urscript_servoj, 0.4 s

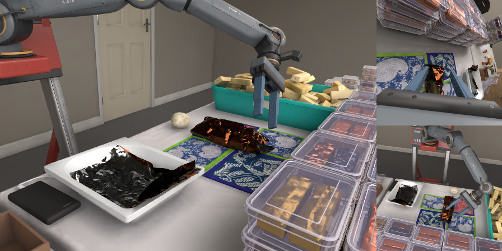R joints -36 70 44 -45 83 62, 784 294 101, 27 -67 -69, -32 -74 59, 71. Torso joints 591. Camera 1018 -476 352, -50 79 -34, 84 55 4
servoj([-0.6294, 1.2223, 0.7733, -0.7861, 1.4412, 1.0835])
rq_move(114)
set_torso([0.591])

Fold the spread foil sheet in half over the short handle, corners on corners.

servoj([-0.5847, 1.1166, 0.8766, -0.6370, 1.3620, 1.2742])
rq_move(98)
